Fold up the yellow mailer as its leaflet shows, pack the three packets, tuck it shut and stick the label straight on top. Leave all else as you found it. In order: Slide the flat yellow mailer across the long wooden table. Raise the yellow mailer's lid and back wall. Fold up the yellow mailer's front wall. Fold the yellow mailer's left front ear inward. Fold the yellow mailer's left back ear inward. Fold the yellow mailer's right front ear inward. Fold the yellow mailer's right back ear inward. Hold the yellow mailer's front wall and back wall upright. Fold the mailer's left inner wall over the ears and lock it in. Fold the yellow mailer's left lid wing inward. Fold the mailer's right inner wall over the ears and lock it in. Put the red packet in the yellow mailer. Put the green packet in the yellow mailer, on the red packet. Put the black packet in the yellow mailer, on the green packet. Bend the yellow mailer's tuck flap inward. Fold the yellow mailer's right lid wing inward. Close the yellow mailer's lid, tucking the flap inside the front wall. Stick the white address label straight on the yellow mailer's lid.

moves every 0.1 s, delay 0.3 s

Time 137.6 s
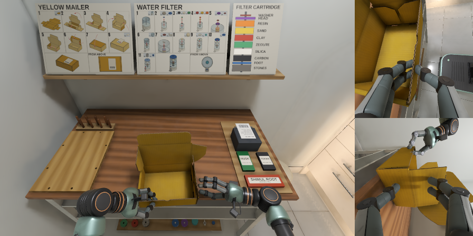C541 R524655322403510523490400501057t500462645i512536647m488536646e580633230 L475662311554578530512528405000t500509644i512495646m488496646e446634216 E500541

R492493499500499481500i500504500
R495496500500499488500i500503500
R498498500500500495500i500503500
hold
hold
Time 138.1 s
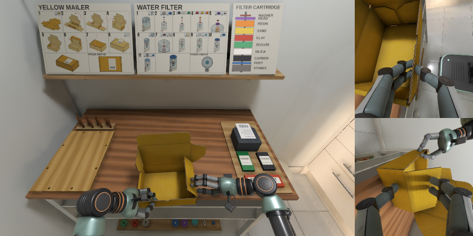C541 R519653322410540518460409499064t500459645i512540646m488539647e575635232 L475662311554578530512528405000t500509644i512495646m488496646e446634216 E500541

R496501501500499493500t500498500i500503500m500502500 L501499501
R493503503499497486500t500496500i500505500m500504500 L501499503
R491503505499497483500i500504501 L501499506500501500500
R491504506499497483500t500496500i500505501m500504500 L501500508
R492507507498497484500t500496500i500506501m500504500 L502500508500502500500
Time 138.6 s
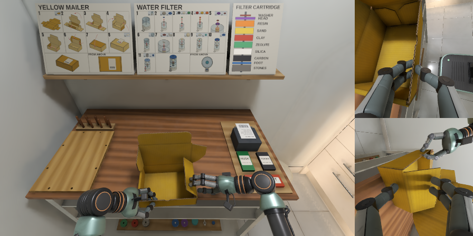C541 R518653322413546517453412498066t500458645i512543646m488540646e573635233 L475662311554578530512528405000t500509644i512495646m488496646e446634216 E500541

R493510508497497486500t500496500i500506500m500505500 L502500507
R494515509496497487500t500496500i500506500m500505500 L502500506
R494517509496496489500t500497500 L502501505501501500500
R496512505497497493500i500501500 L501501503
hold
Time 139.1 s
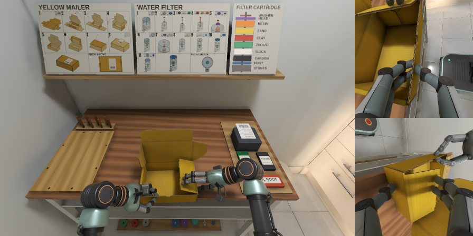C541 R515658326427568510432427498080t500452645i512551647m488547647e559636242 L476662315555578528510528404000t500509644i512495646m488496646e447635221 E500541

R500500499i500497500
Ri500496500
Lt500481490i500518491m500515492
Ri500496500 Lt500493497i500506497m500505497
Ri500496500 L501500499t500501500i500499500m500499500
Ri500496500 Lt500502500i500499500m500498500
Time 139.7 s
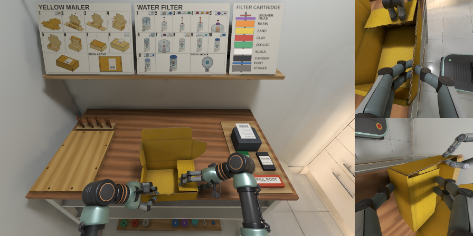C541 R514662328432574505426432498084t500450645i512552647m488549646e553635247 L476662316555578529509528405000t500509644i512494646m488497645e447635223 E500541

Ri500496500 Lt500501500m500501500
Ri500496500 Lt500501500i500499500m500499500
Ri500495500 Lt500503500i500497500m500497500
L500499499t500503500m500496500
Lm500498500
Li500496499m500495500
